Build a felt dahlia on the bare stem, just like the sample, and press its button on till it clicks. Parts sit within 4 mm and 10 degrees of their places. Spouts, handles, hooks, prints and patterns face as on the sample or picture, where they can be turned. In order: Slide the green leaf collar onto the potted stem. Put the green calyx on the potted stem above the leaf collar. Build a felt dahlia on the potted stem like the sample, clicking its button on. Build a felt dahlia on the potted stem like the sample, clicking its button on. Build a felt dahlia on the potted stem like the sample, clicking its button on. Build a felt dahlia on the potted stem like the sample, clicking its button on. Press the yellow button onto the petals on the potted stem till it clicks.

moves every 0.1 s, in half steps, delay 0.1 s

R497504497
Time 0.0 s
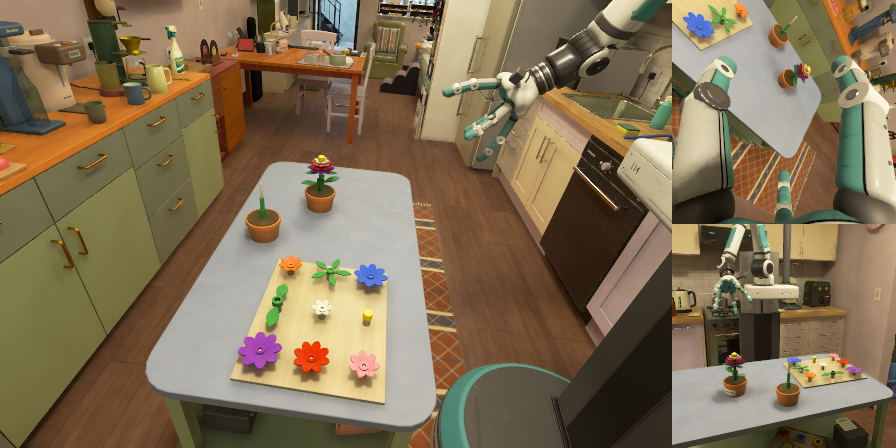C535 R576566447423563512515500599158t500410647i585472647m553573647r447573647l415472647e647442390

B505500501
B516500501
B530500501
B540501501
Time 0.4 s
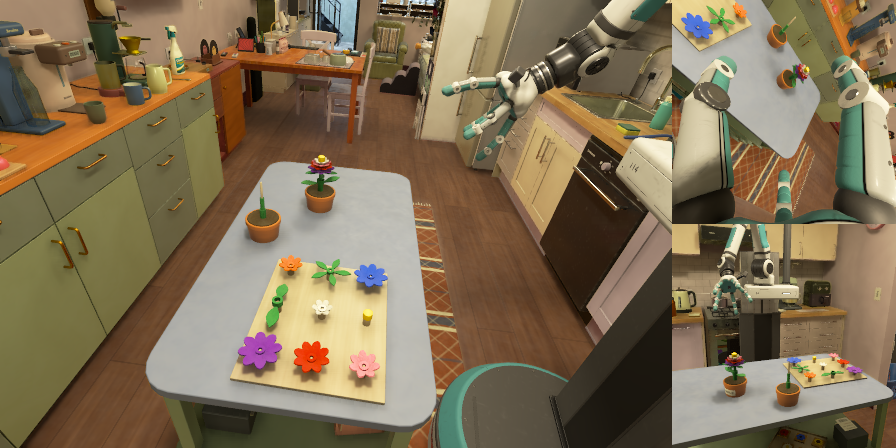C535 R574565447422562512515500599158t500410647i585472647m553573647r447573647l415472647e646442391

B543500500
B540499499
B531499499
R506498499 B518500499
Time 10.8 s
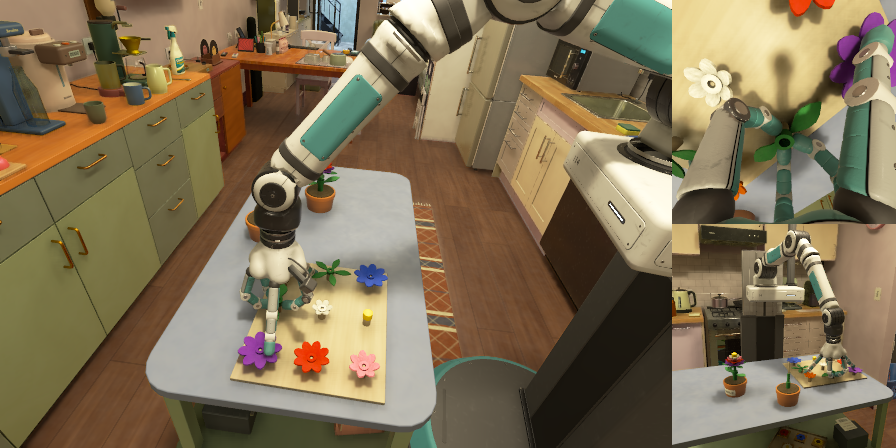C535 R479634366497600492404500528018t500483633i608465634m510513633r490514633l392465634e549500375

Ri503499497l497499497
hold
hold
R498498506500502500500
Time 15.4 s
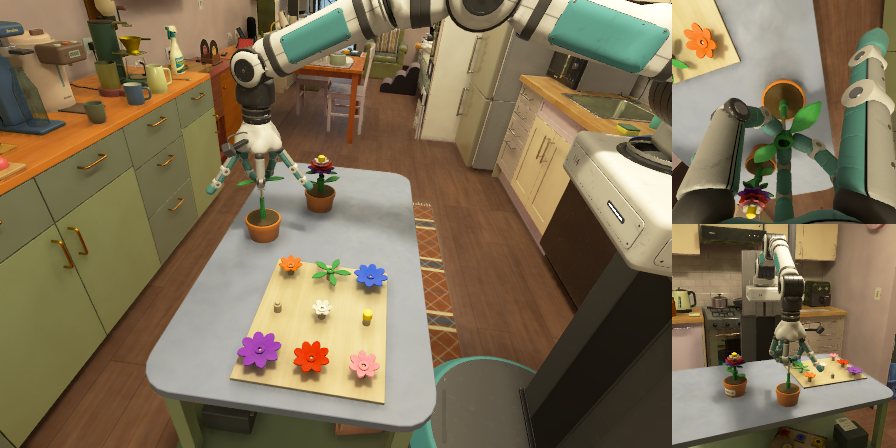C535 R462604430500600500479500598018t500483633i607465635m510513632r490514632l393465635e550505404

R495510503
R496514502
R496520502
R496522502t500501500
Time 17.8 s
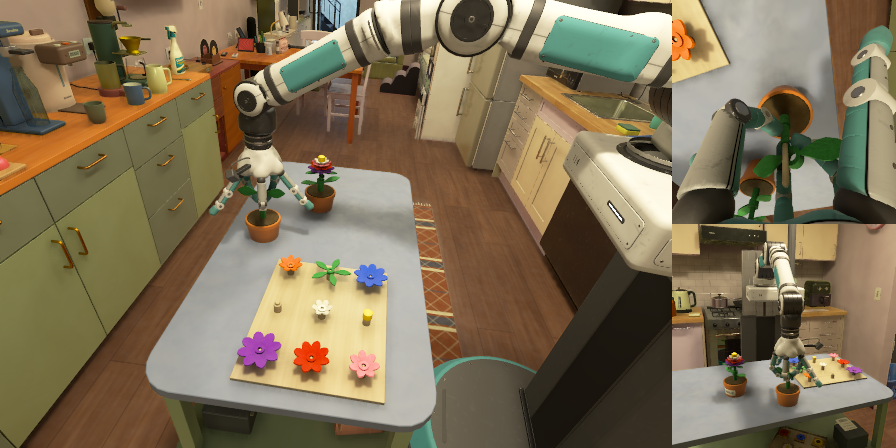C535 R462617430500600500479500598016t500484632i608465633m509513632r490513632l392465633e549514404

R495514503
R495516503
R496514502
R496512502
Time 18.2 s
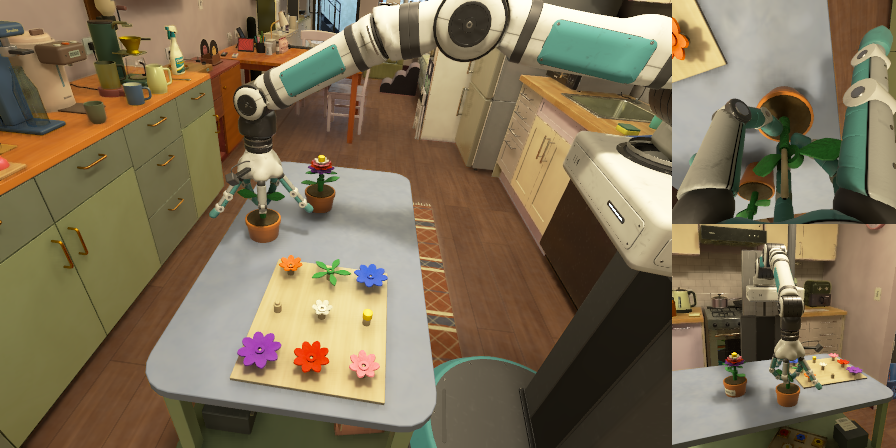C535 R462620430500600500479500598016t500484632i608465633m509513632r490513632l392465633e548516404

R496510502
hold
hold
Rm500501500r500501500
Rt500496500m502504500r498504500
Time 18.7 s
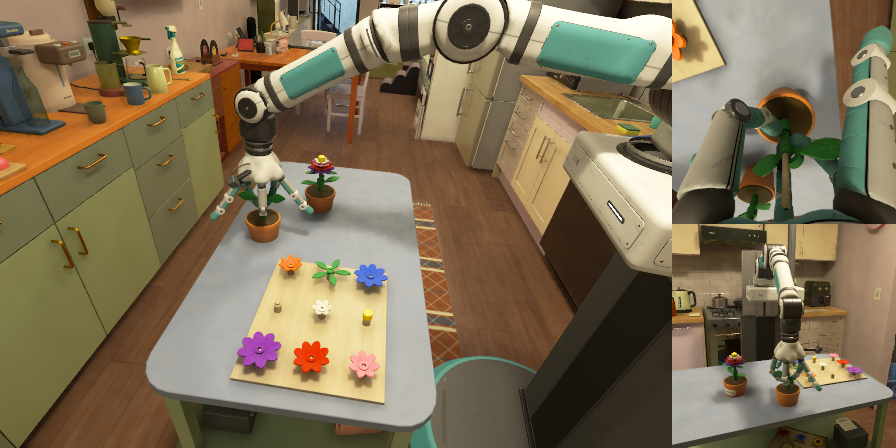C535 R462621430500600500479500598016t500484632i608465633m509513632r490513632l392465633e548516404

R495504503t500493500m504506500r496506500
Rt500492500m505507500r495507500
Rt500494500
hold
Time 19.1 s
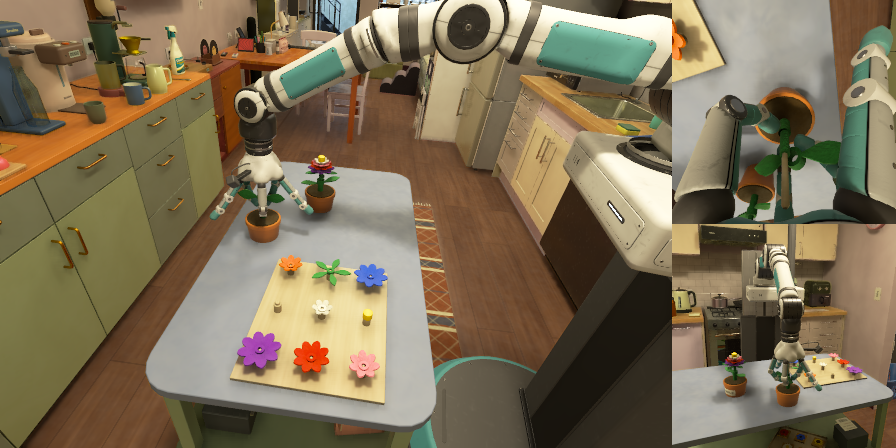C535 R462621430500600500479500598030t500477633i608465633m513518632r487518632l392465633e548516404

hold
hold
hold
R496498502
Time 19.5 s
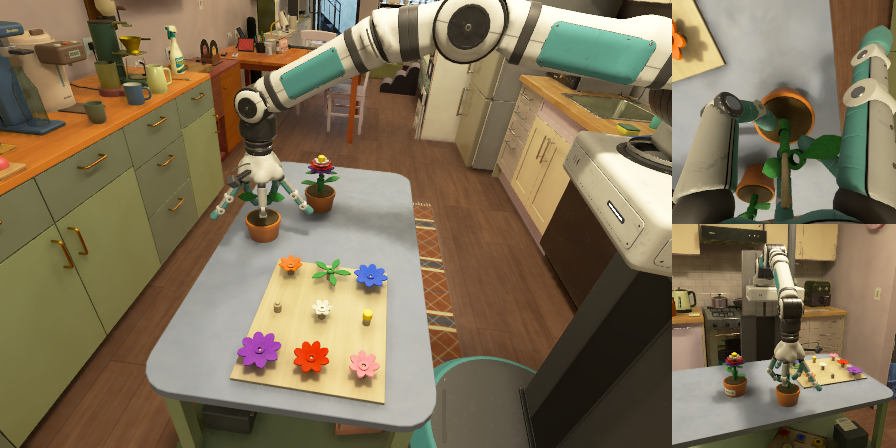C535 R462621430500600500479500598034t500475632i608465633m515520632r485520632l392465633e548516404

R496488502
R495472503
R495458503
R495446503
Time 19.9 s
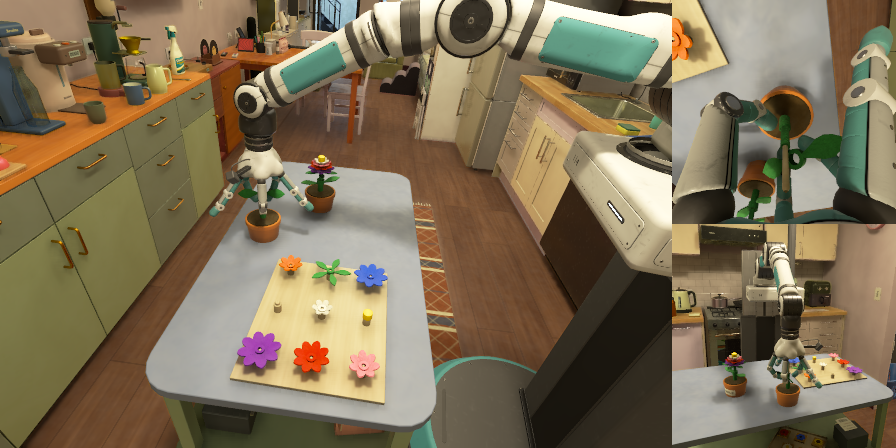C535 R462617430500600500479500598035t500475632i608465633m515520632r485520632l392465633e549513404

R496440502
R496440502
R496444502
R496456502
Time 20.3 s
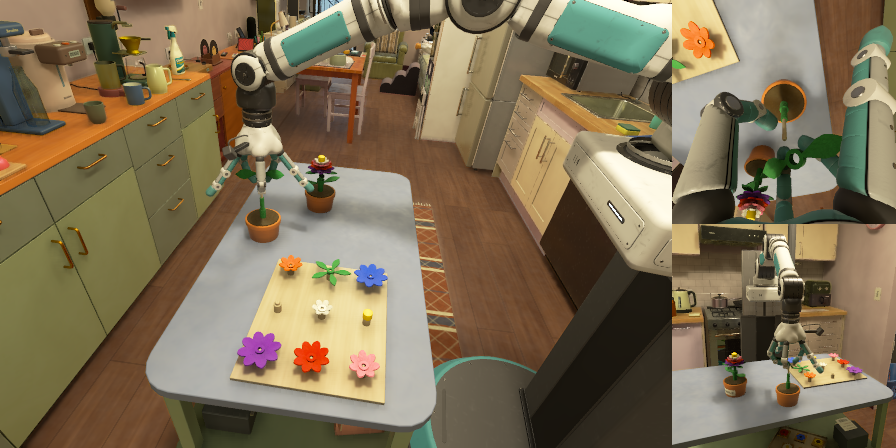C535 R462604430499600500479500598035t500475632i608465633m515520632r485520632l392465633e551505404

R495470503
R495484503
hold
hold
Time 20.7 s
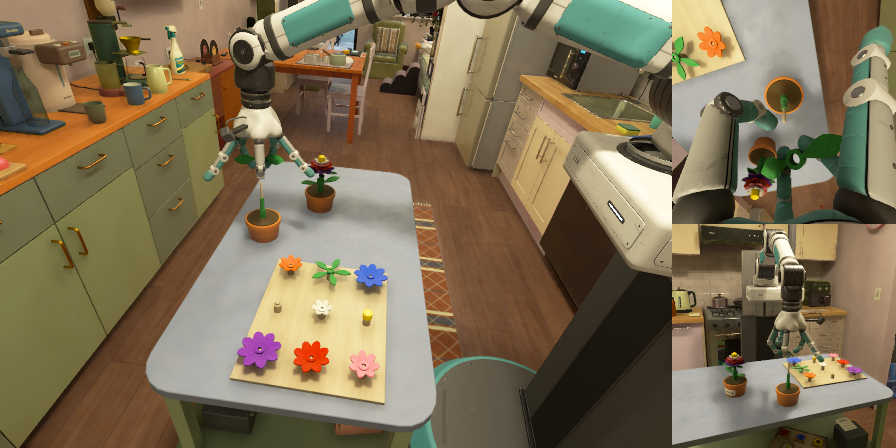C535 R462596430500600500479500598035t500475632i608465633m515520632r485520632l392465633e552501403

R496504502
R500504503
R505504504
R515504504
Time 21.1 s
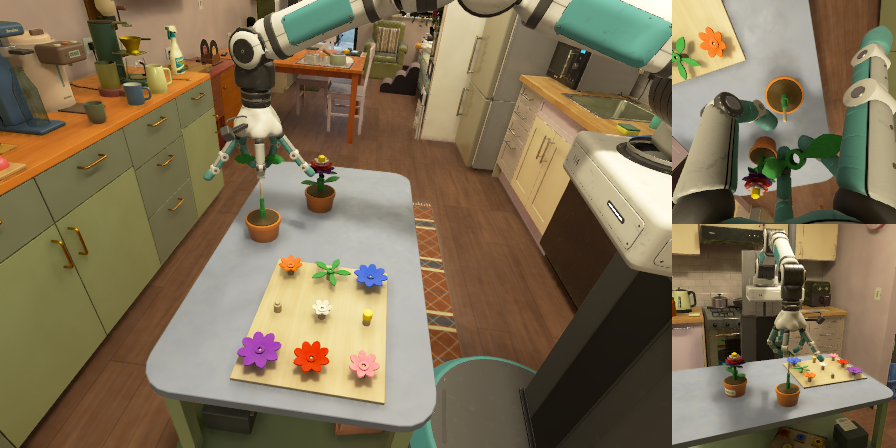C535 R463596430500600500479500598035t500475632i608465633m515520632r485520632l392465633e552499403

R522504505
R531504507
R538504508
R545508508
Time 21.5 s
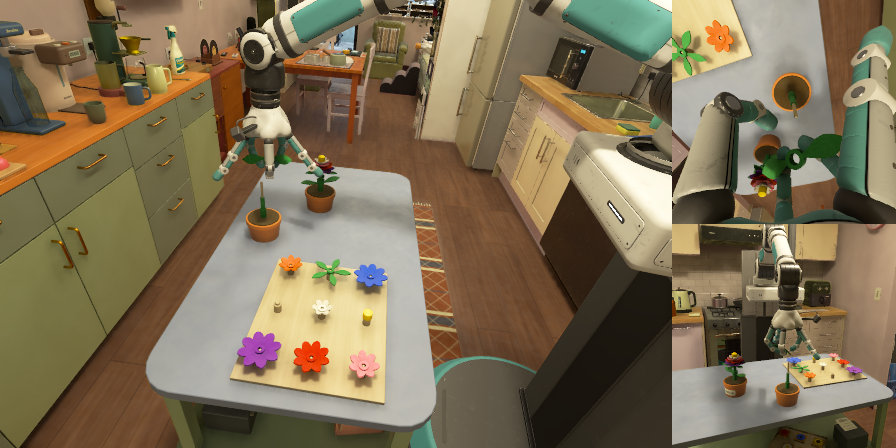C535 R469596430499600500479500598035t500475632i608465633m515520632r485520632l392465633e556491404

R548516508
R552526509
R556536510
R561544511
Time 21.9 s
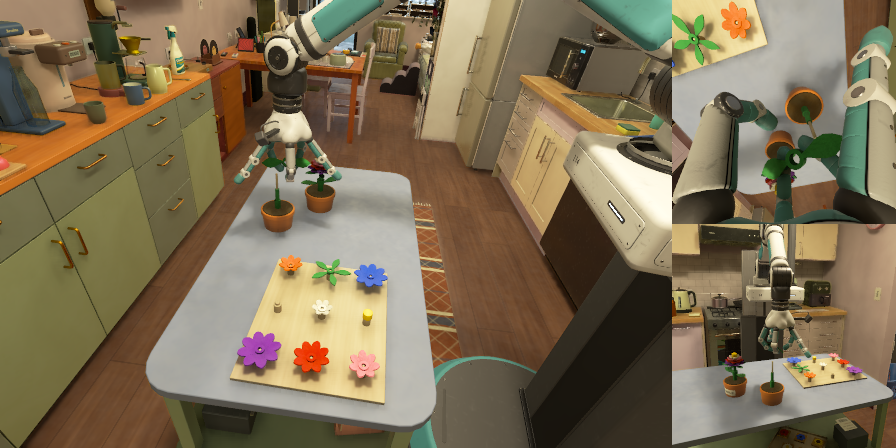C535 R479598432499600500478500598035t500475632i608465633m515520632r485520632l392465633e559485404

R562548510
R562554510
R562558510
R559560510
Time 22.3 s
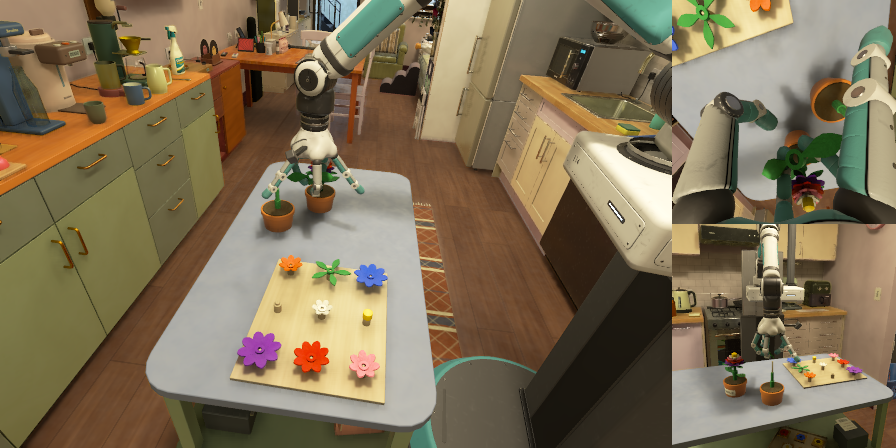C535 R495610433499600500479500598035t500475632i608465633m515520632r485520632l392465633e563481407

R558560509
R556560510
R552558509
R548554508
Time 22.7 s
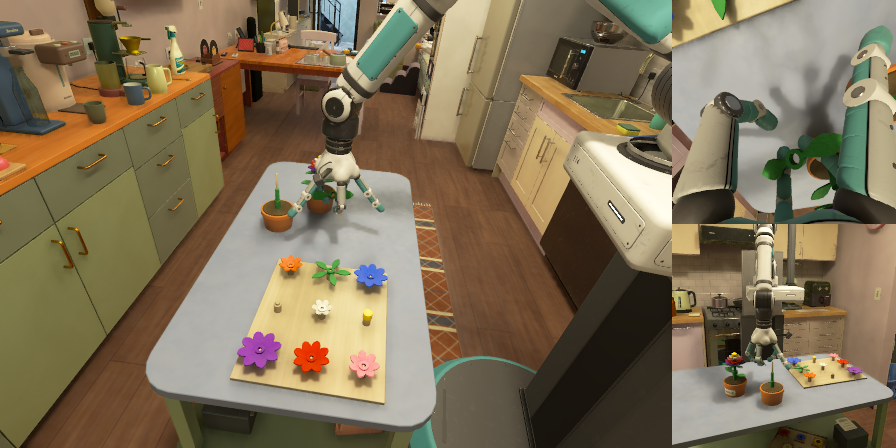C535 R508622435499600500478500598035t500475632i608465633m515520632r485520632l392465633e564482410

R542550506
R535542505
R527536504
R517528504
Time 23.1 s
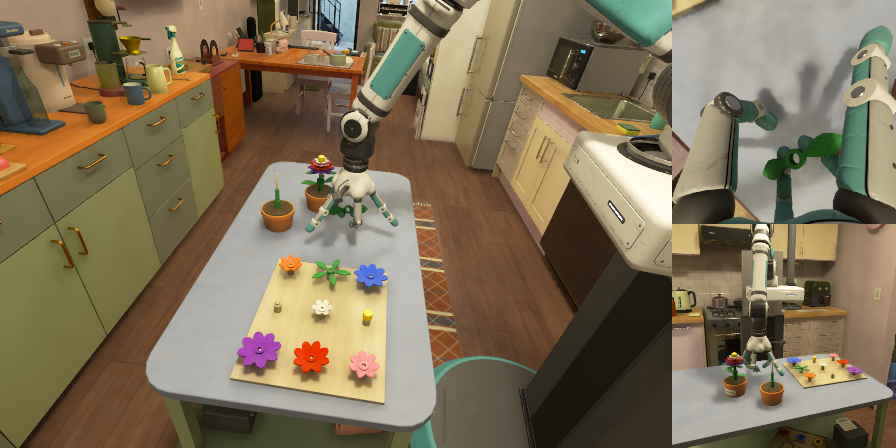C535 R517632436500600500479500598035t500475632i608465633m515520632r485520632l392465633e563485413

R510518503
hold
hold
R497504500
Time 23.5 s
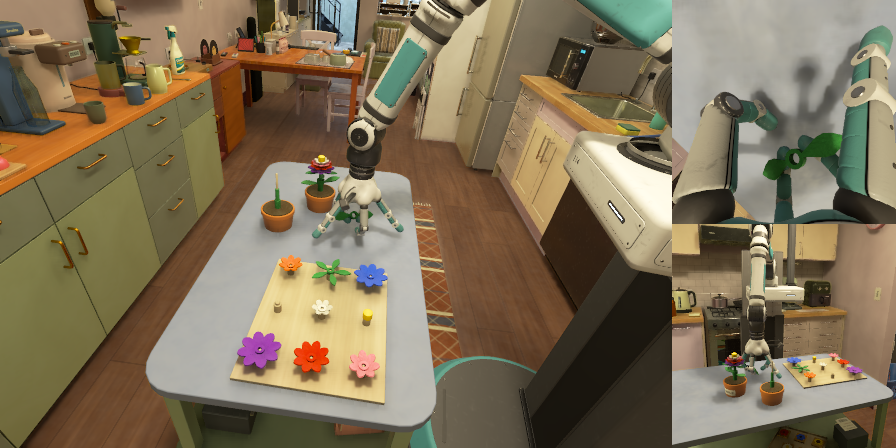C535 R520635436500600500479500598035t500475632i608465633m515520632r485520632l392465633e563486414

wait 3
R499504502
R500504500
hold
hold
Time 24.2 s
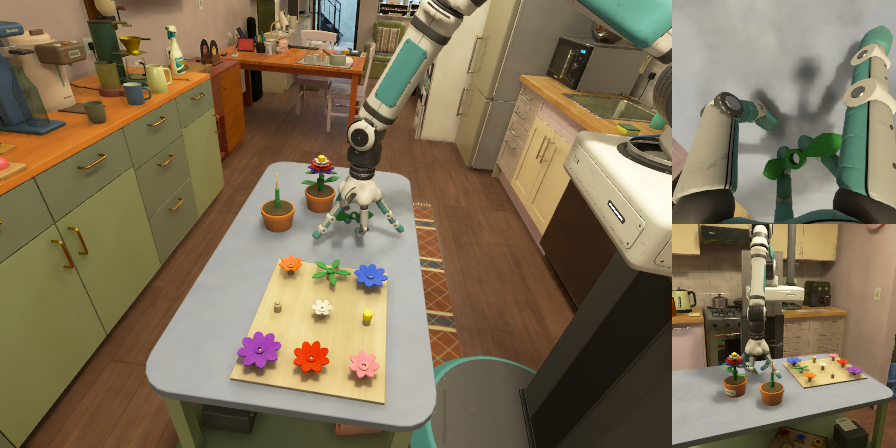C535 R520635436500600500479500598035t500475632i608465633m515520632r485520632l392465633e563486414

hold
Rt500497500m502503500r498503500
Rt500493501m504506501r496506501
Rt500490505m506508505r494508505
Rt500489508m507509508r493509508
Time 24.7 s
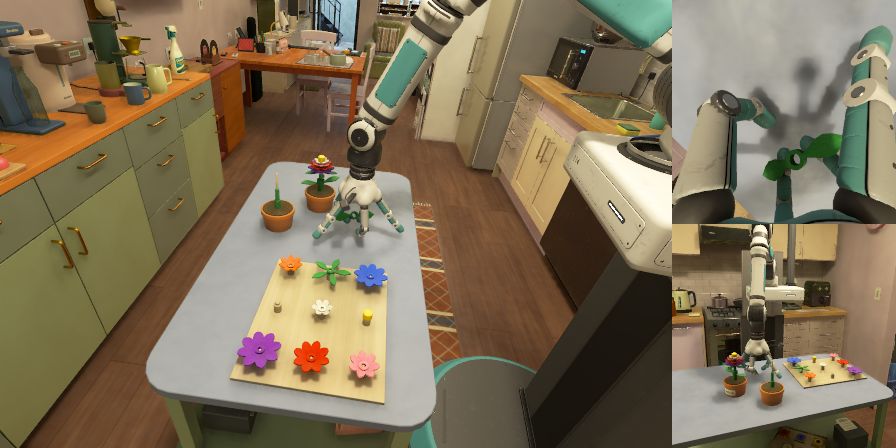C535 R520635436500600500479500598046t500468634i608465633m518525634r482525634l392465633e563486414

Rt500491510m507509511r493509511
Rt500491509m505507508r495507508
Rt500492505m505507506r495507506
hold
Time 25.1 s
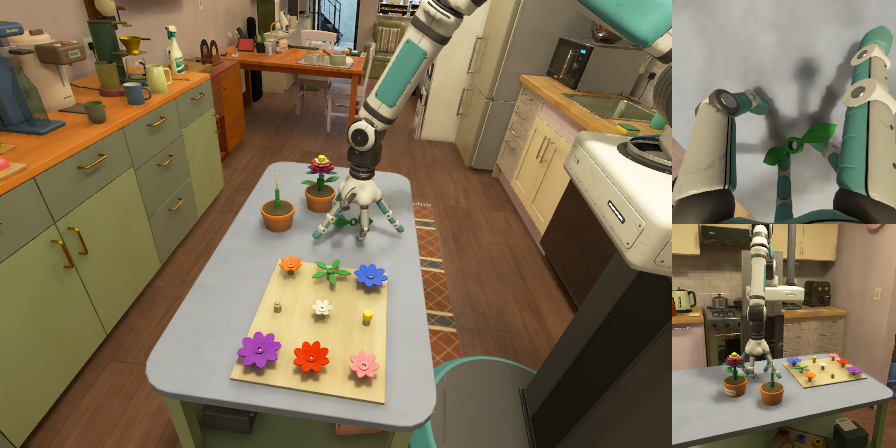C535 R520635436500600500479500598069t500458645i608465633m525534644r475534644l392465633e563486414

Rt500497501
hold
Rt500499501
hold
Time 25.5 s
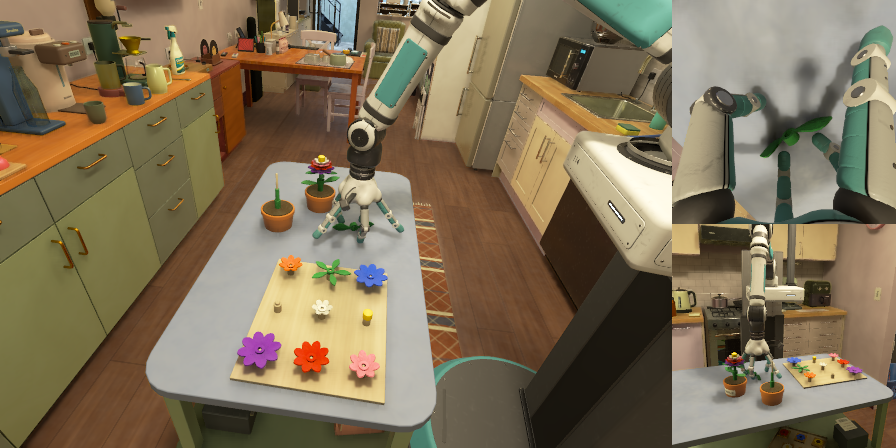C535 R520635436500600500479500598077t500453647i608465633m527538646r473538646l392465633e563486414

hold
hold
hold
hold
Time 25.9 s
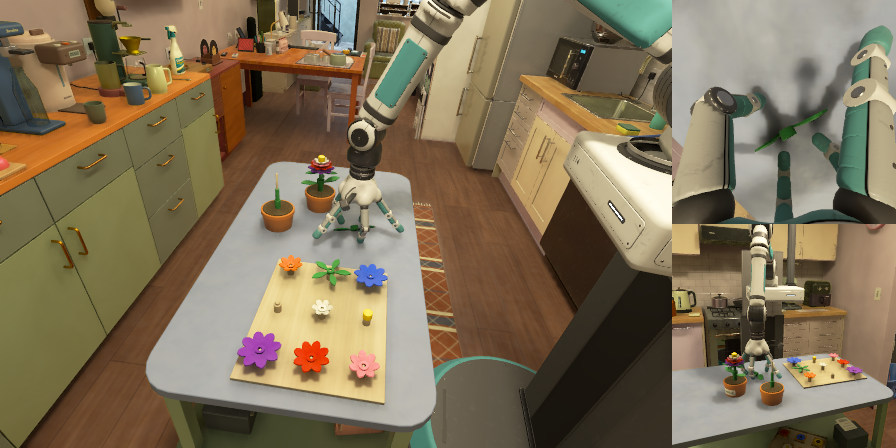C535 R520635436500600500479500598078t500453647i608465633m527538646r473538646l392465633e563486414

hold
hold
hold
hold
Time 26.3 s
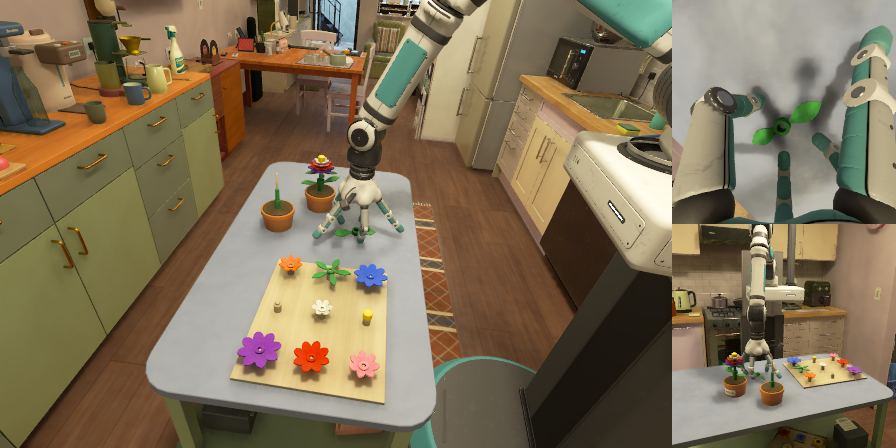C535 R520635436500600500479500598078t500453647i608465633m527538646r473538646l392465633e563486414

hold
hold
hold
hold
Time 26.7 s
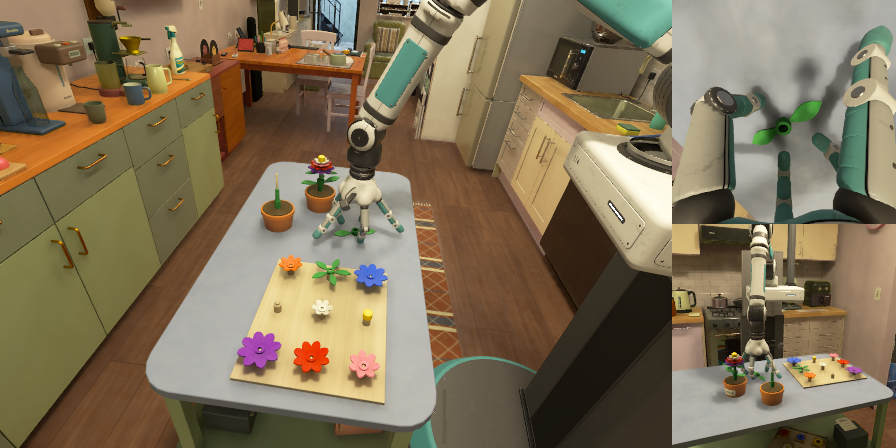C535 R520635436500600500479500598078t500453647i608465633m527538646r473538646l392465633e563486414

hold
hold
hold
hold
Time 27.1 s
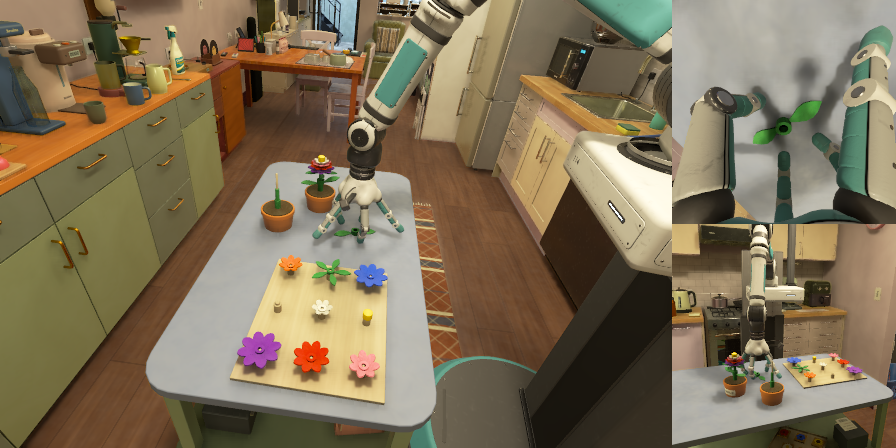C535 R520635436500600500479500598078t500453647i608465633m527538646r473538646l392465633e563486414

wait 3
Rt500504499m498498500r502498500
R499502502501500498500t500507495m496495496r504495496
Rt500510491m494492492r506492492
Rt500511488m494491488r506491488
